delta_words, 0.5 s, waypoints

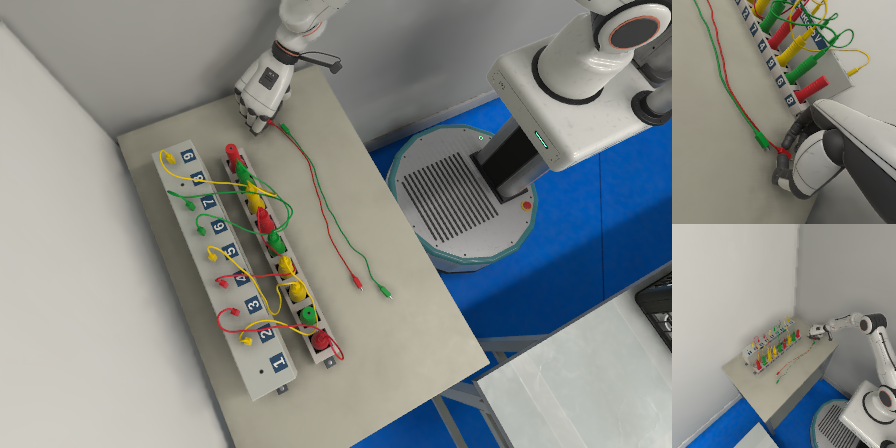R -122 891 573, -17 98 9, -53 -2 -85, 0, tips 25 51 155, 26 82 156, 9 62 105, -14 57 94, -30 55 85. Base. Camera 891, 7 95 31, 100 -7 0

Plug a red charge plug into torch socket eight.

R right 1 down 2 away 1 cw 1 open 1t503523488i504478488m500499491r500500492l501501493 B500500500
